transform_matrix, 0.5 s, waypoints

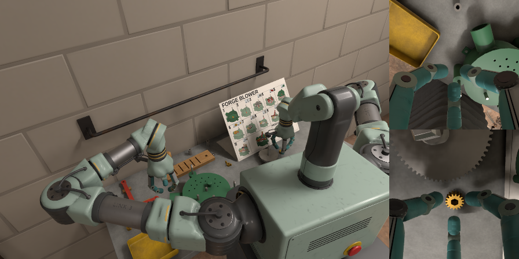R 525 -311 30, -1 0 -100, 87 -50 -1, 33, tips 0 -25 146, 21 12 146, -21 12 146. L 363 292 199, 0 0 -100, 98 -21 0, 19, tips 0 17 146, 15 -9 147, -15 -9 146. Base. Camera -255 320 876, 78 -20 -59, -32 -94 -10
right matrix: 0.500 0.866 -0.006 0.525 0.866 -0.500 0.001 -0.311 -0.002 -0.006 -1.000 0.030; gripper: 0.033; thumb: 0.000 -0.025 0.146; index: 0.021 0.012 0.146; middle: -0.021 0.012 0.146
left matrix: 0.212 0.977 0.000 0.363 0.977 -0.212 0.004 0.292 0.004 -0.001 -1.000 0.199; gripper: 0.019; thumb: 0.000 0.017 0.146; index: 0.015 -0.009 0.147; middle: -0.015 -0.009 0.146
base: 0.000 0.000 0.000

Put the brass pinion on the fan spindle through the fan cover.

right matrix: 0.501 0.866 -0.004 0.525 0.866 -0.501 0.002 -0.311 0.000 -0.004 -1.000 0.015; gripper: 0.032; thumb: 0.000 -0.023 0.146; index: 0.020 0.011 0.146; middle: -0.020 0.011 0.146
left matrix: 0.213 0.977 -0.001 0.363 0.977 -0.213 0.003 0.292 0.002 -0.001 -1.000 0.199; thumb: 0.000 0.018 0.146; index: 0.015 -0.009 0.146
